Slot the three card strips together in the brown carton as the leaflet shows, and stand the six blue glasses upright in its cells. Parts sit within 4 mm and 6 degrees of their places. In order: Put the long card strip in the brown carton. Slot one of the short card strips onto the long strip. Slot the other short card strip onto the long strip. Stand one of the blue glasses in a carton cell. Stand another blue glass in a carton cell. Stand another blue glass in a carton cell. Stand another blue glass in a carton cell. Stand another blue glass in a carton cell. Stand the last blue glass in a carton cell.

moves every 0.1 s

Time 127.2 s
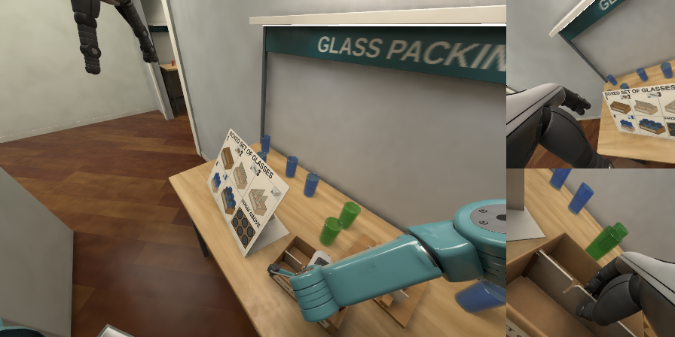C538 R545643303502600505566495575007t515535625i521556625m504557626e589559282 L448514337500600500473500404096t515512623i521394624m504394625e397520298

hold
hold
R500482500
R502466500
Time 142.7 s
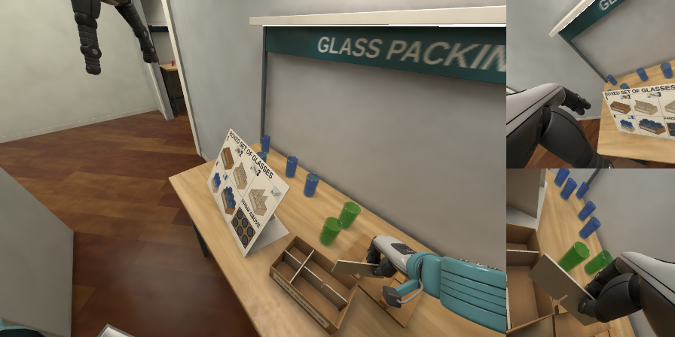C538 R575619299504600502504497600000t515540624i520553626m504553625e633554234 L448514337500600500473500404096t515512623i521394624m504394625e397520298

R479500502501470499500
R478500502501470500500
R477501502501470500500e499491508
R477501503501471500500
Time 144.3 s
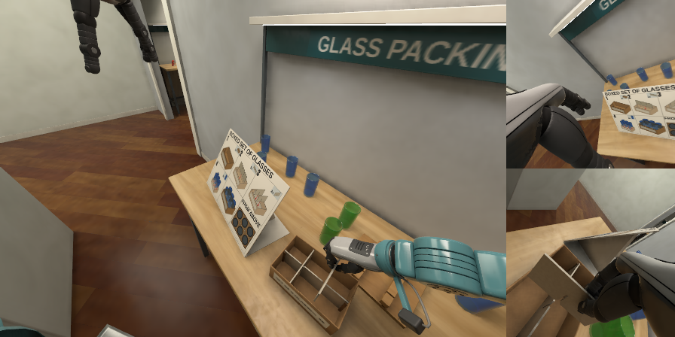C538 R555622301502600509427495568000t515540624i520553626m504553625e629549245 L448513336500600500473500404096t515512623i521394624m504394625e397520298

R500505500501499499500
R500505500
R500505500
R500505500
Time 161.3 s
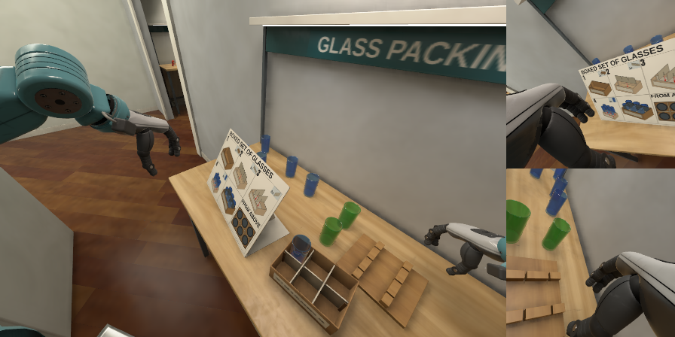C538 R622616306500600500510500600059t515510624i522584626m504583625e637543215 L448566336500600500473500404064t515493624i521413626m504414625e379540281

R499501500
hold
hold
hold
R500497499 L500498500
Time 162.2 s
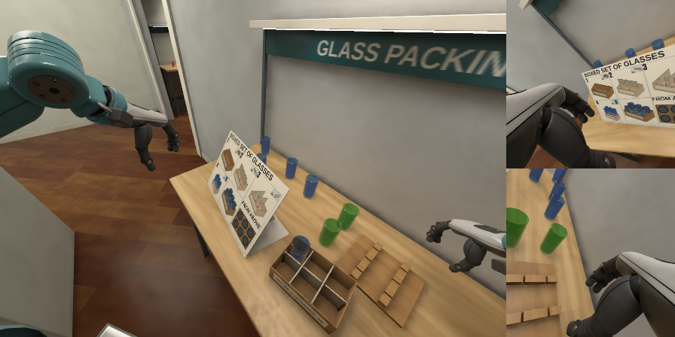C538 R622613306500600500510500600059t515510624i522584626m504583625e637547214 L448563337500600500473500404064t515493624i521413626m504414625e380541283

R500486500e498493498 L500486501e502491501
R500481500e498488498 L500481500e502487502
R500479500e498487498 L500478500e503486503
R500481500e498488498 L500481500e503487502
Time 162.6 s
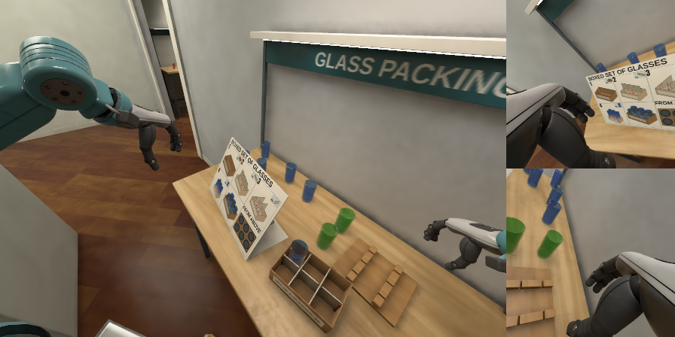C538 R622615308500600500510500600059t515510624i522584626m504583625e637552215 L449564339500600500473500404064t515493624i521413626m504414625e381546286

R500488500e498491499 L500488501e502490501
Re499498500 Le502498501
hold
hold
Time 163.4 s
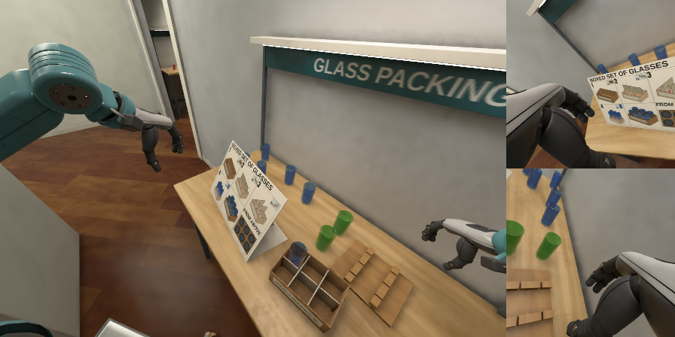C538 R622617309500600500510500600059t515510624i522584626m504583625e636554215 L449566340500600500473500404064t515493624i521413626m504414625e382548287

B501510486
B502516478
R499499501 B502522469
B502528461
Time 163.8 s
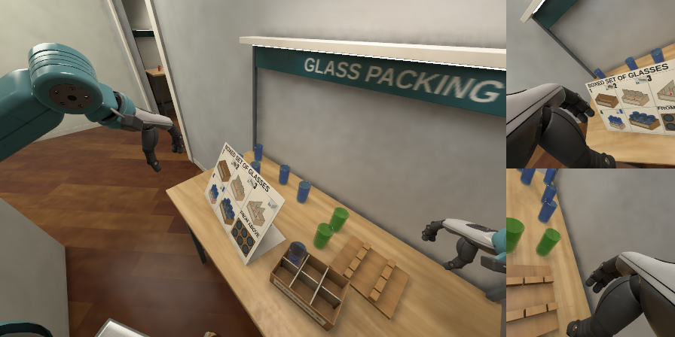C538 R622617309500600500510500600059t515510624i522584626m504583625e638554217 L449566340500600500473500404064t515493624i521413626m504414625e382548285

B503534454
B505539448
B506543441
B506546436
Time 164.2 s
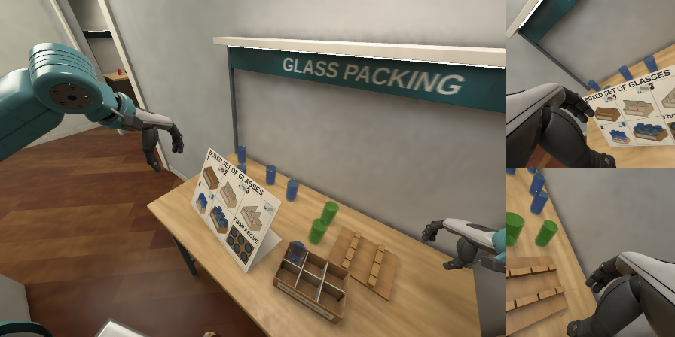C538 R622616309500600500510500600059t515510624i522584626m504583625e636554215 L449566340500600500473500404064t515493624i521413626m504414625e382548288

B506549431
B507552427
B508554424
B508556422
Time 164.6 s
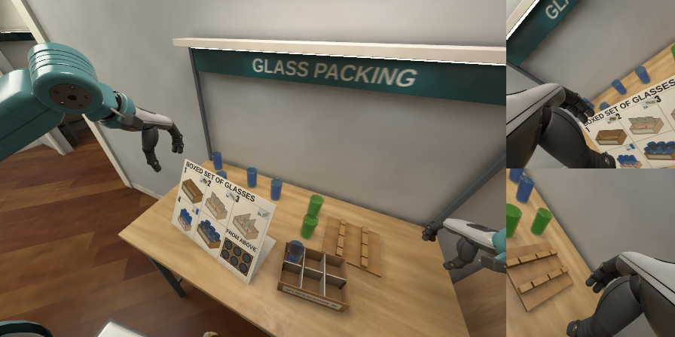C538 R622616309500600500510500600059t515510624i522584626m504583625e636554215 L449566340500600500473500404064t515493624i521413626m504414625e382548288

B508557421
B508557421
B508556422
B508555423
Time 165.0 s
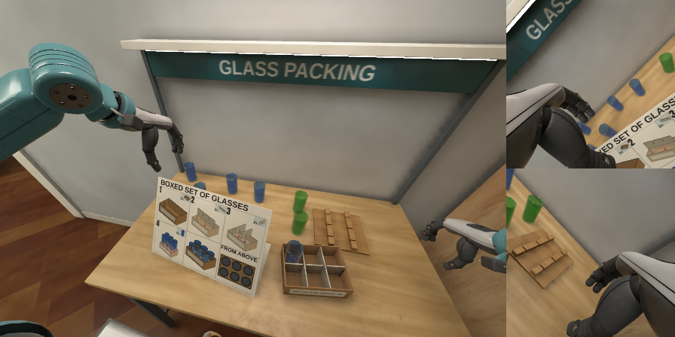C538 R622616309500600500510500600059t515510624i522584626m504583625e640554218 L449566340500600500473500404064t515493624i521413626m504414625e383548283

B507553425
B507551429
B506548434
B506544439
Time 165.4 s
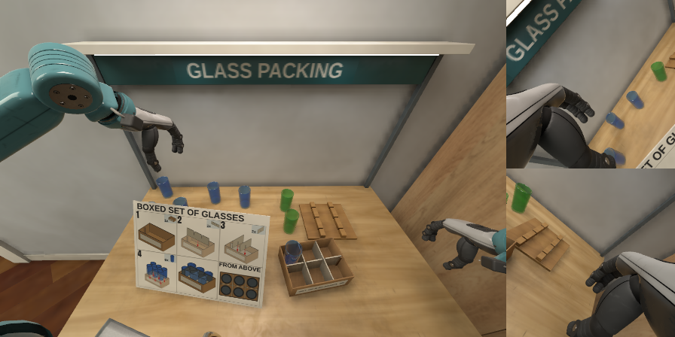C538 R622616309500600500510500600059t515510624i522584626m504583625e639554217 L449566340500600499473499404064t515493624i521413626m504414625e383548284

B505540444
B504536450
B503531458
B502525465
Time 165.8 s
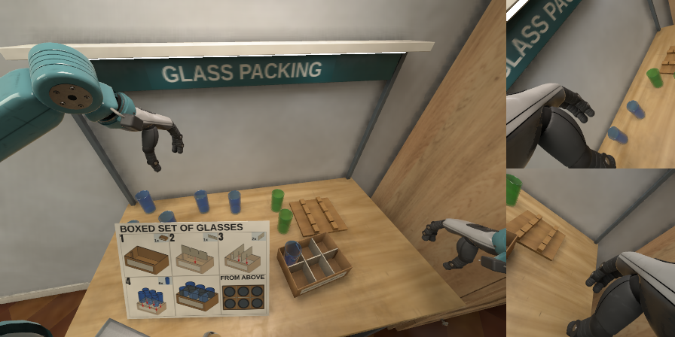C538 R622616309500600500510500600059t515510624i522584626m504583625e637554215 L449566340500600499473499404064t515493624i521413626m504414625e382548287

B502519473
B501513482
B501507490
hold
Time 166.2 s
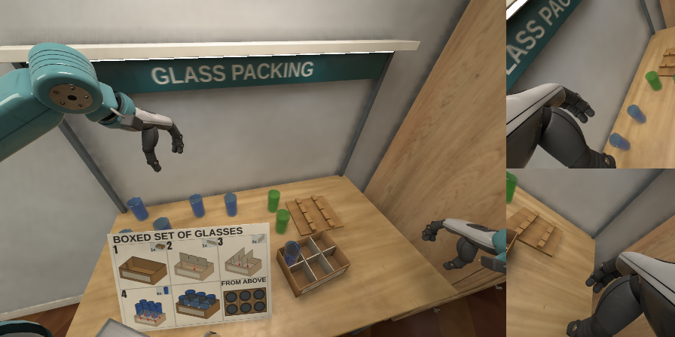C538 R622616309500600500510500600059t515510624i522584626m504583625e637554215 L449566340500600500473500404064t515493624i521413626m504414625e382548287

hold
hold
hold
hold
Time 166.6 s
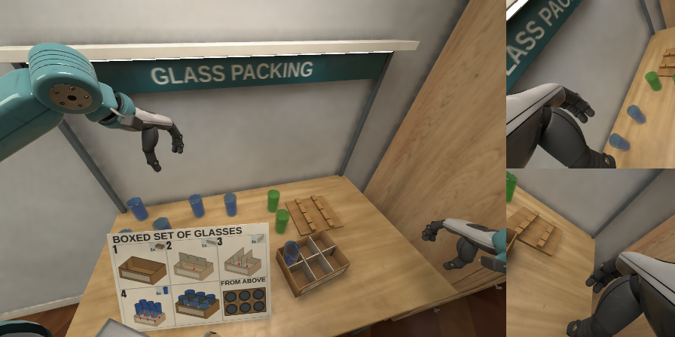C538 R622616309500600500510500600059t515510624i522584626m504583625e636554215 L449566340500600500473500404064t515493624i521413626m504414625e382548287

hold
hold
L492510499500501500500
L482521499500502500500
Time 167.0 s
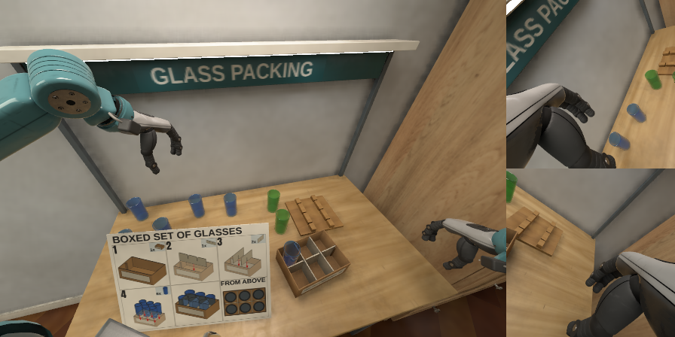C538 R622617309500600500510500600059t515510624i522584626m504583625e636554215 L446569340500600500472500404064t515493624i521413626m504414625e380547285

L472531498500503500500
L467537497500503500500
L465540497500504500500
L464541497500504500500
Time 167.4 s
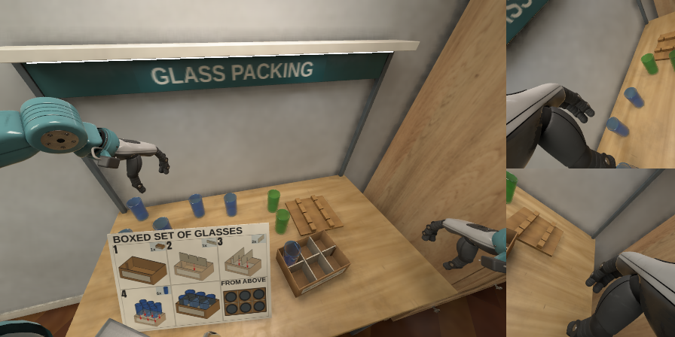C538 R622616309500600500510500600059t515510624i522584626m504583625e636554215 L432585338499600499467499406065t515493624i521413626m504414625e373538267

L463541498501504499500
L463541498501505499500
L464541498500505500500
L464541498500504500500
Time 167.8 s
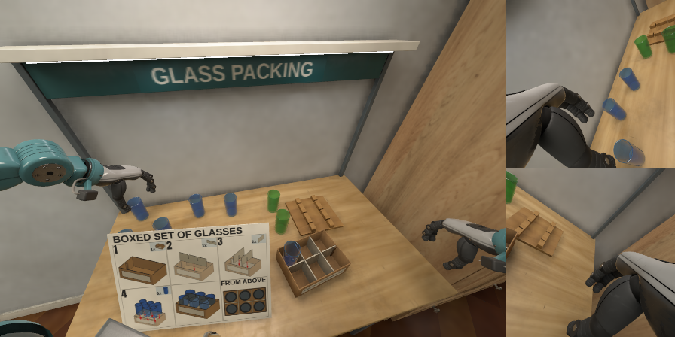C538 R622616309500600500510500600059t515510624i522584626m504583625e636554215 L419601337500600500461500408065t515493624i521413626m504414625e372531257

L464541498500504500500e499502497
L464541497500504500500
L464541497501505500500
L463542497501505501500
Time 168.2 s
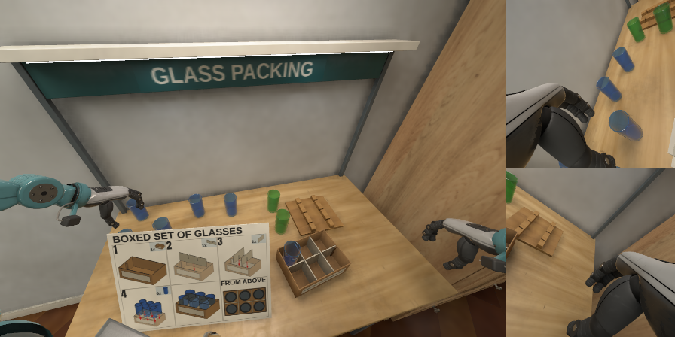C538 R622616309500600500510500600059t515510624i522584626m504583625e636554215 L401621336501600500454500411065t515493624i521413626m504414625e372533257

L464542498500504501500
L467540498500504501500
L476536499
L485529499500502500500
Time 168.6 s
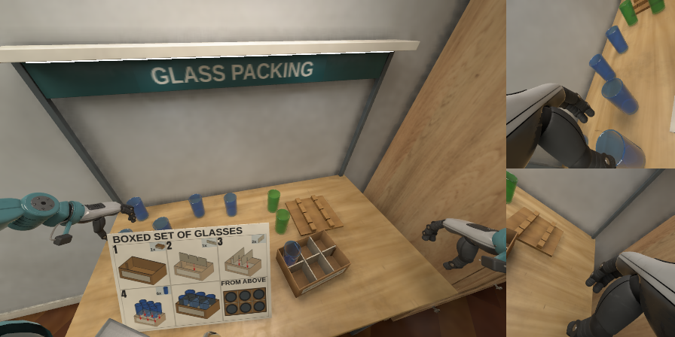C538 R622616309500600500510500600059t515510624i522584626m504583625e637554215 L389638335500600500450500413065t515493624i521413626m504414625e371542261

L493517499
hold
hold
hold
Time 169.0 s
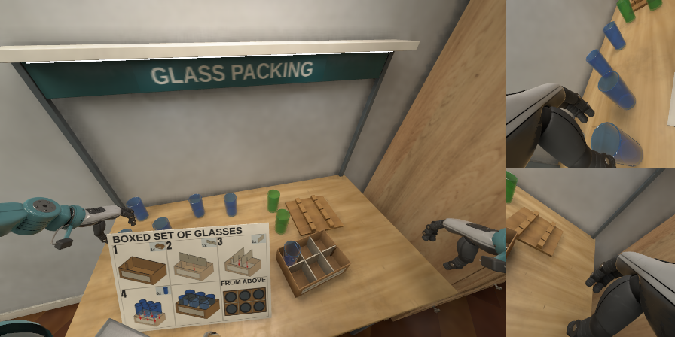C538 R622616309500600500510500600059t515510624i522584626m504583625e636554215 L388640335500600500450500414065t515493624i521413626m504414625e372544262

L500508499
L500516498501500501500t500497500i500502500m500503500
L500519499t500495500i500504500m500505500
L500518500500500500500t500495500i500504500
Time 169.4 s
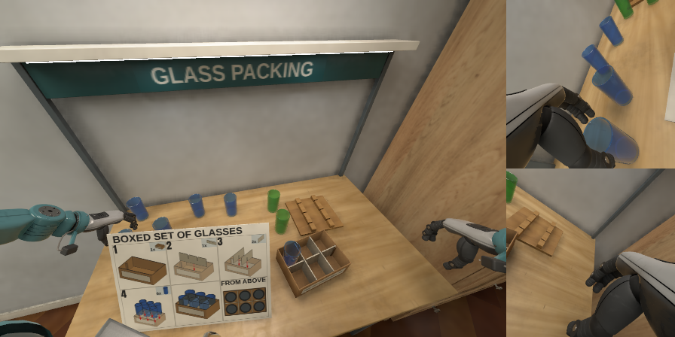C538 R622616309500600500510500600059t515510624i522584626m504583625e636554215 L388647334500600500450500414059t515490624i521416626m504417625e372547265

L500515500t500495500i500505500m500505500
L500510500t500496500i500505500m500505500
L500505500t500496500i500505500m500505500
Lt500501500i500505500m500505500
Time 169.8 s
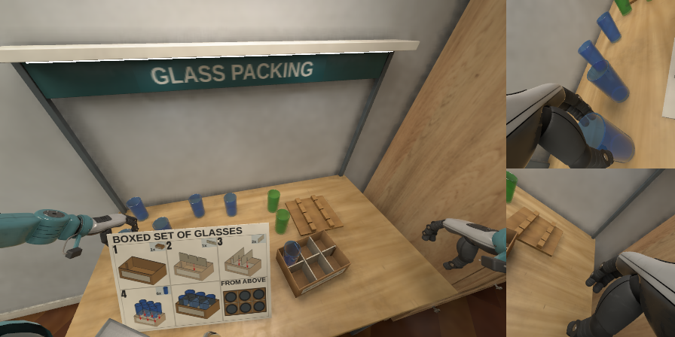C538 R622616309500600500510500600059t515510624i522584626m504583625e636554215 L388650334500600500450500414050t515487624i521421626m504422625e373549268

Li500505500m499500500
Lt500497500i500502500m500501500
Lt500489499i500503499m500501499
Lt501484498i500506499m500504499
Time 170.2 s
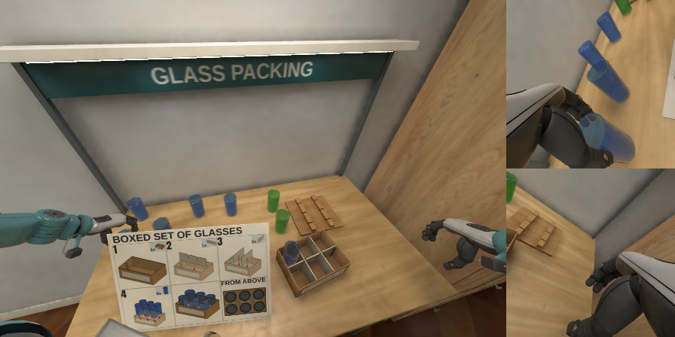C538 R622616309500600500510500600059t515510624i522584626m504583625e636554215 L388650334500600500450500414050t515487624i521422626m504422625e373549268

L500499499i500507499m500504499
L500490500t501486498i500509499m500506499
L501479500
L501466500e494488479
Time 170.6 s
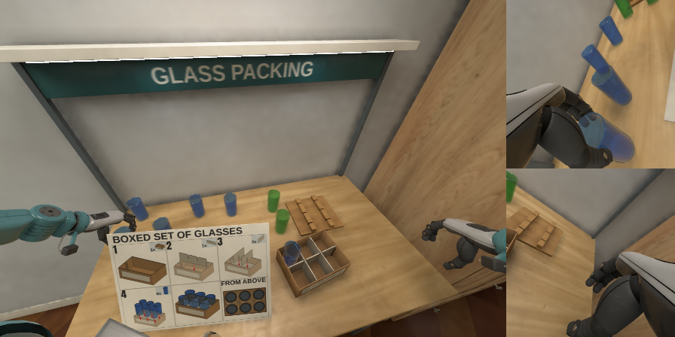C538 R622616309500600500510500600059t515510624i522584626m504583625e636554215 L388644334500600500450500414048t516485624i522423625m504422625e372547265

L500454500i499509499
L499447500
L501446499
L511450501
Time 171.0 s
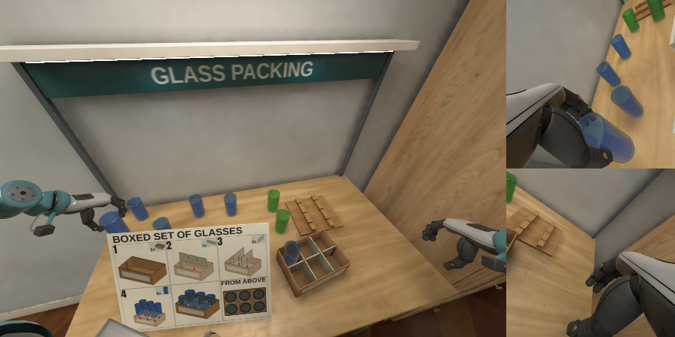C538 R622616309500600500510500600059t515510624i522584626m504583625e636554215 L388622334499600500450500413047t516485624i521423625m504423625e370539254

L523458503
L538475505
L550490506
L556497507
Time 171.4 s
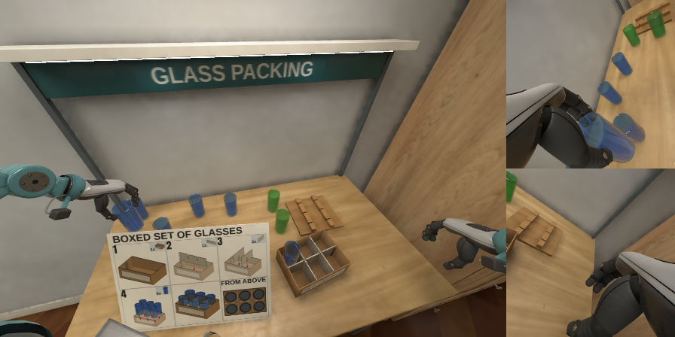C538 R622616309500600500510500600059t515510624i522584626m504583625e636554215 L406613336499600500450500414047t516485624i521423625m504423625e371533254

L556499507
L555500506
L555500506
L555500506
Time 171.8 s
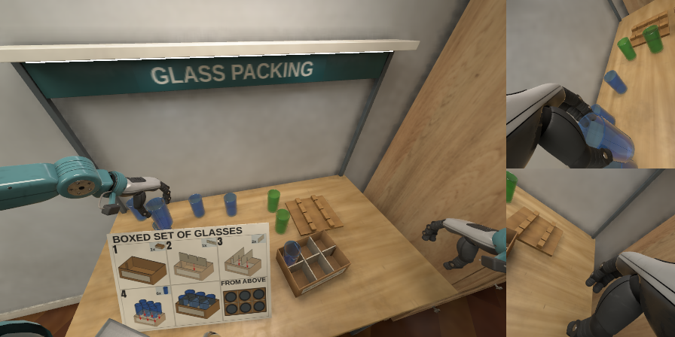C538 R622616309500600500510500600059t515510624i522584626m504583625e636554215 L430613339499600500450500414047t516485624i521423625m504423625e372540265

L556499507
L556499507
L555499506e520526539
L555500506
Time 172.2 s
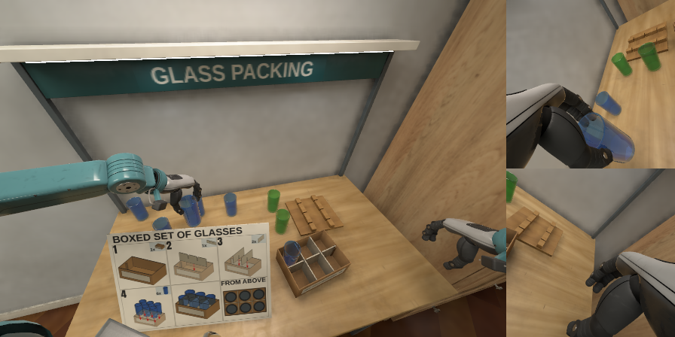C538 R622616309500600500510500600059t515510624i522584626m504583625e636554215 L454613342499600500450500413047t516485624i521423625m504423625e379552281

L555499506
L555500506
L555499507
L556499506
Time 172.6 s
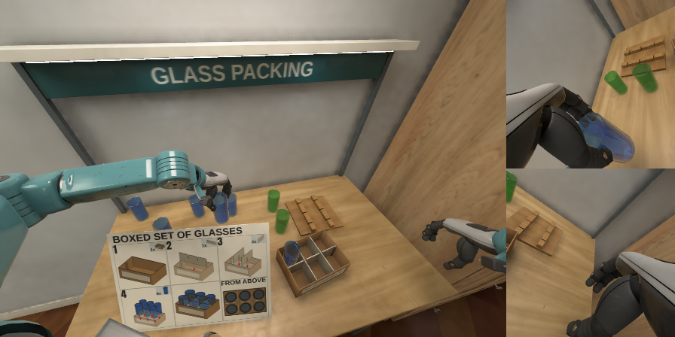C538 R622616309500600500510500600059t515510624i522584626m504583625e636554215 L478613346499600500450500413047t516485624i521423625m504423625e394563298

L555500505
L555500506
L555500506
L555499505e551506520
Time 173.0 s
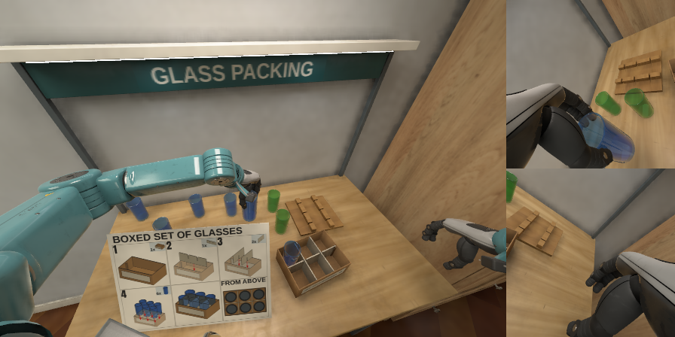C538 R622616309500600500510500600059t515510624i522584626m504583625e636554215 L499613348499600500450499413047t516485624i521423625m504423625e415570311

L555499503e551503516
L553500494e550504512
L551500484e547505507
L544500471t499487498
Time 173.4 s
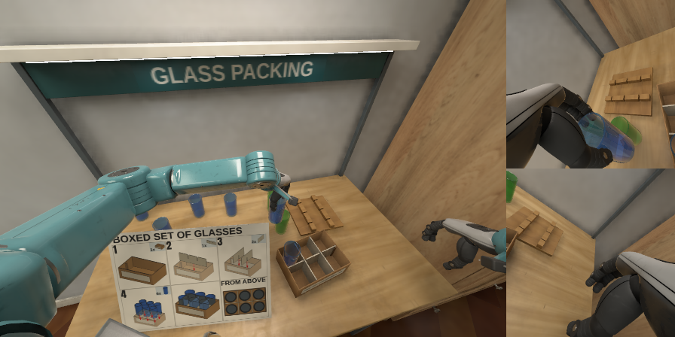C538 R622616309500600500510500600059t515510624i522584626m504583625e636554215 L522613346499600500450499413047t516485624i521423625m504423625e437572316

L537498461
L528500453
L521500449
L518500448e525507495
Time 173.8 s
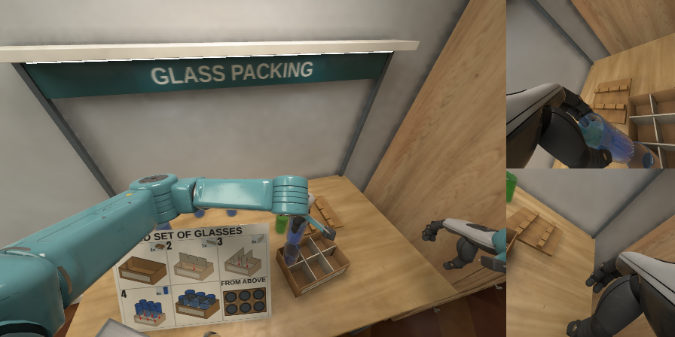C538 R622616309500600500510500600059t515510624i522584626m504583625e636554215 L536613324500600500450500413048t514485624i521423625m504423625e450576315

L516503449
L513516459
L509531472t501486499
L504536486
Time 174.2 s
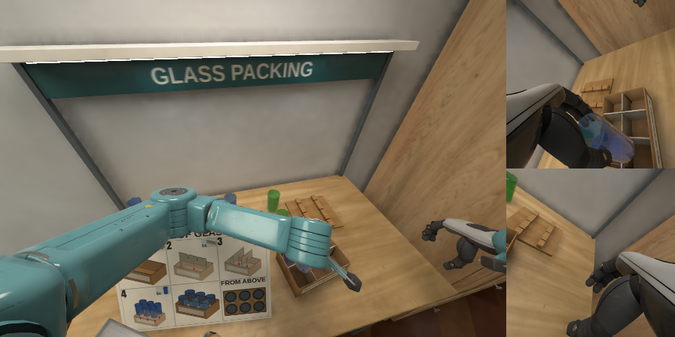C538 R622616309500600500510500600059t515510624i522584626m504583625e636554215 L541622309499600501450500413048t514485624i521423625m504423625e459581311

L501531496
L499518500
hold
L500500500
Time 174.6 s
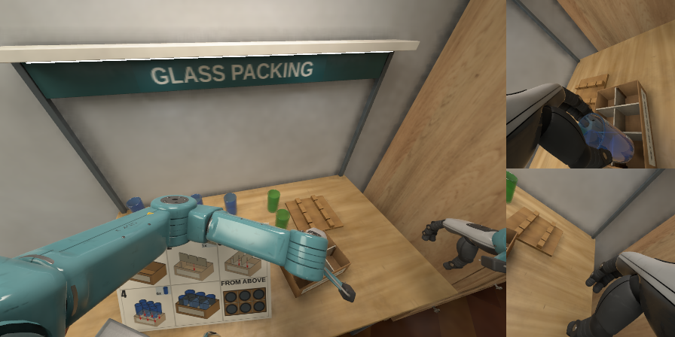C538 R622616309500600500510500600059t515510624i522584626m504583625e636554215 L541628308500600500450500413048t514485625i521423625m504423625e458585309

hold
L500501500
L501506499t502486498e499499501
L501513499
L501519500
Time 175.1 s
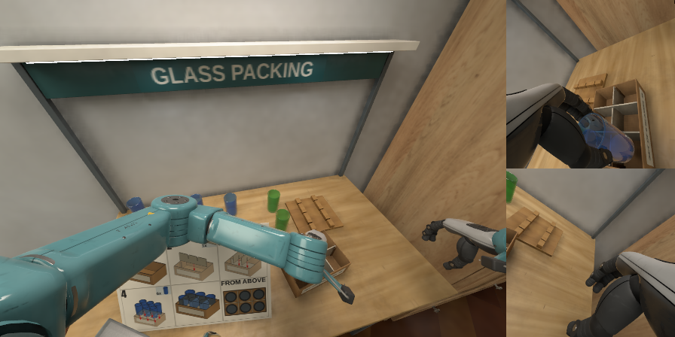C538 R622616309500600500510500600059t515510624i522584626m504583625e636554215 L541630308500600500450500414048t515485625i521423625m504423625e459586308

L500525500499500499500
L499528499
L499528500500500500500
L500524500
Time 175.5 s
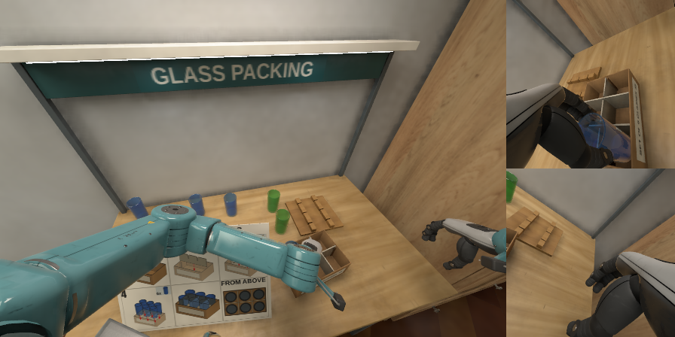C538 R622616309500600500510500600059t515510624i522584626m504583625e637554215 L541643308500600500450500414048t516485625i521423625m504423625e457591305

L500519500t500490498i500506499m500504499
L500514500t500496500i500502500m500501500e500502498
L500508500t500501500i500499500m500499500
L500503500t500501500i500499500m500498500
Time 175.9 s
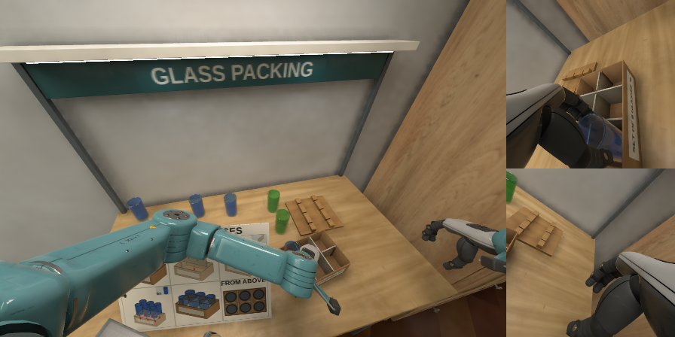C538 R622616309500600500510500600059t515510624i522584626m504583625e636554215 L542649308500600500450500414049t515487625i521422626m504422625e457592304

Lt500501500i500498500m500498500
Lt500502500i500497500m500497500
Lt500504500i500495500m500496500
Lt500503500
L500497500i500498500
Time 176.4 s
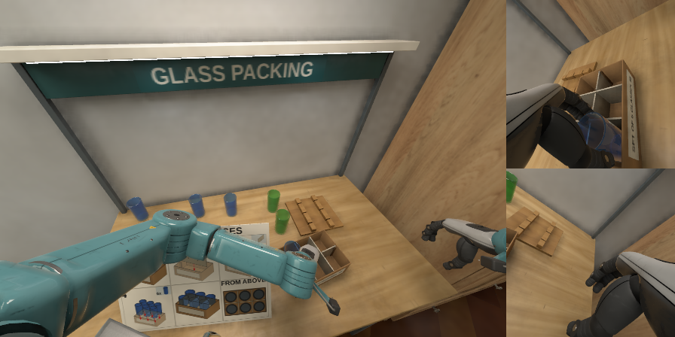C538 R622617309500600500510500600059t515510624i522584626m504583625e636554215 L541650308500600500450500414058t516490625i521417626m504418625e457592304

L500484500
L500468500t500502500i500497500m501497500
L501458500500502500500t500503500m501496500
L501454500500503500500e502480514
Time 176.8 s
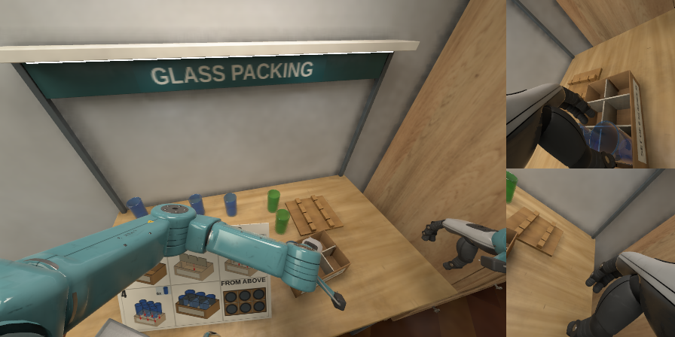C538 R622616309500600500510500600059t515510624i522584626m504583625e636554215 L541638308500600500449500414062t515492625i521415626m504415625e457589306

L500450500500504500500m500498500e503476515
L500447500500505501500e503476514
L500447500500505501500e505476513
L499448500500505500500e504475512
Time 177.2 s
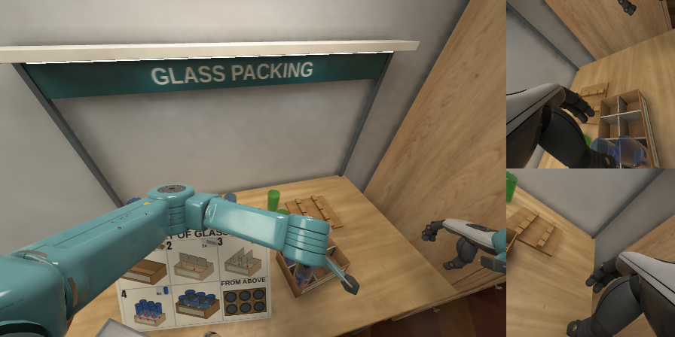C538 R622617309500600500510500600059t515510624i522584626m504583625e636554215 L541616308500600500443500418065t515493625i521414626m504413625e459579312

L491451503500505500500
L480457507500506500500
L466472512499506500500
L455487515499506501500
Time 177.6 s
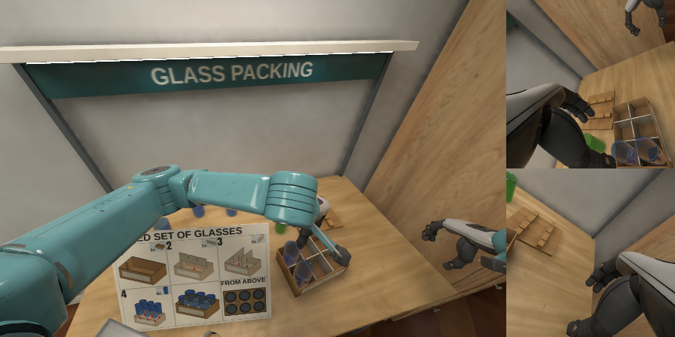C538 R622617309500600500510500600059t515510624i522584626m504583625e636554215 L533598311501600500436500423065t515493625i521414626m504413625e451571317

L450496516500506501500
L449499516500506500500e437494495
L449500516500506500500
L449500516500506501500
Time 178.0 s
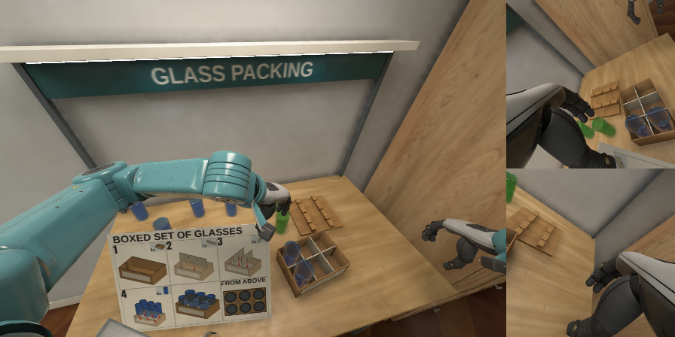C538 R622617309500600500510500600059t515510624i522584626m504583625e636554215 L511597317501600500429501429065t515493625i521414626m504413625e424568315

L449500517500506501500
L449500517499506500500
L449500516499506500500
L449500516500506500500
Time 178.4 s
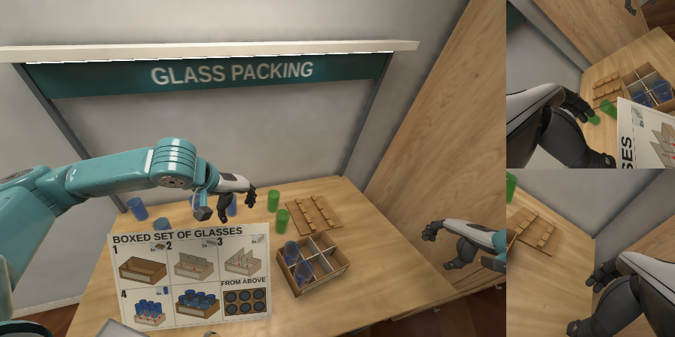C538 R622616309500600500510500600059t515510624i522584626m504583625e636554215 L489597324500600500423500436065t515493625i521414626m504413625e398563302

L449500517500506500500
L449500517500506501500
L449501517500506501500
L449500517500506500500
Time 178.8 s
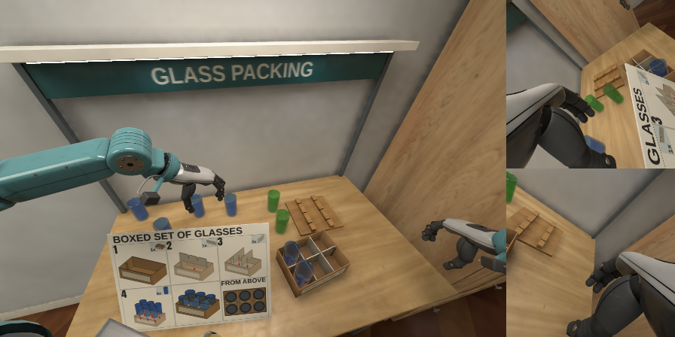C538 R622617309500600500510500600059t515510624i522584626m504583625e636554215 L467597331500600500418500443065t515493625i521414626m504413625e382553286

L449500516500506500500
L449500517500507500500
L450501517500507501500
L450500516500506501500
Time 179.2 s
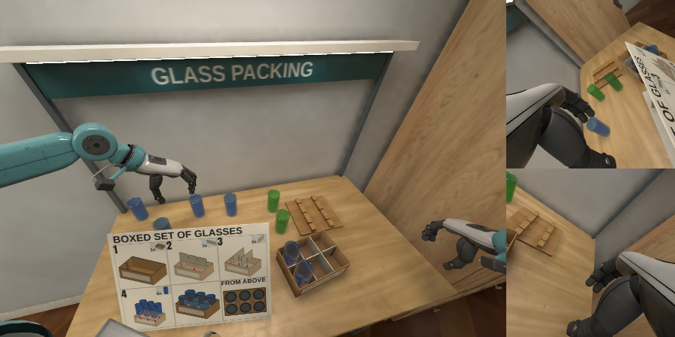C538 R622616309500600500510500600059t515510624i522584626m504583625e636554215 L444597338500600500413500452065t515493625i521414626m504413625e375546275

L449500516500506501500
L449501516500506500500
L451506516500506500500
L456515514500506501500
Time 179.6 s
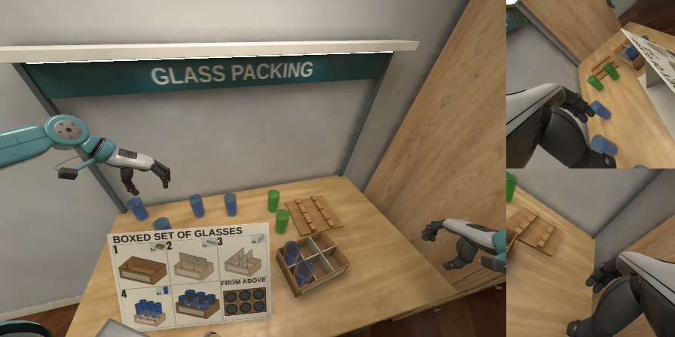C538 R622616309500600500510500600059t515510624i522584626m504583625e636554215 L422598345501600500409501459065t515493625i521414626m504413625e374544272

L471531509500506501500
L488545504500506501500
L497552501500506501500
L499553500501505501500
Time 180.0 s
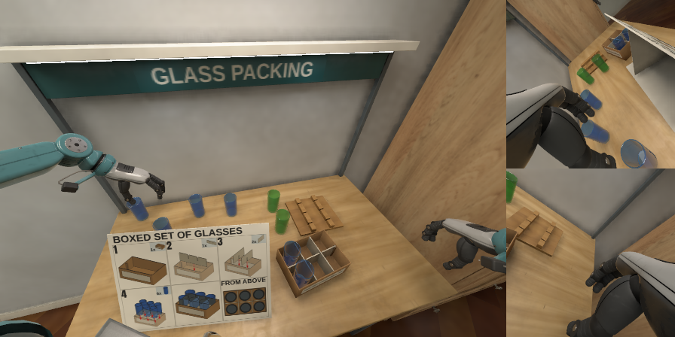C538 R622616309500600500510500600059t515510624i522584626m504583625e636554215 L415615347500600499405500468065t515493625i521414626m504413625e376549276

L500553500501504501500
L500551500500504500500e510519515
L500543500500504500500e510517514
L500531501e507514508
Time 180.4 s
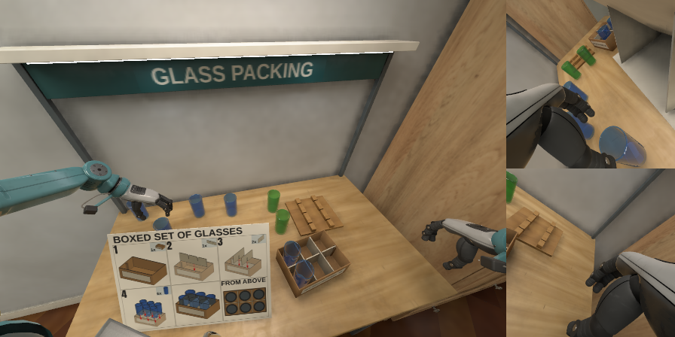C538 R622617309500600500510500600059t515510624i522584626m504583625e636554215 L415636347501600500403501474065t515493625i521414626m504413625e380557282

L500518499
hold
hold
hold
